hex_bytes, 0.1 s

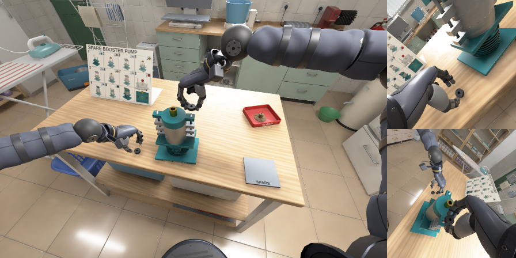R -6 319 392, 0 100 -1, -94 0 34, 20, tips 15 29 124, 23 64 125, 6 64 125, -10 43 56, -22 42 51. L -255 535 389, 0 100 0, -46 0 -89, 37, tips 15 -21 124, 23 -73 126, 6 -73 125, -10 -40 66, -21 -39 59. Base. Head -6 48. Camera 587, 0 74 67, 100 0 0

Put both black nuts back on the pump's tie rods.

7F880E8257FA8057E7F337FA7EF8008008008008008008008008008008008008008028008077F78087FF9BD800800800800800800800800800800800800800800800800800800800800
